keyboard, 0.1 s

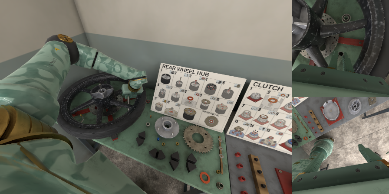R 531 190 -153, 0 100 1, 82 0 -57, 110. L -110 487 488, -36 89 28, 90 25 35, 16. Base. Head 35 45. Camera 570, 0 71 71, 100 0 0

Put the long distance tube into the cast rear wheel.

L> w3 x8
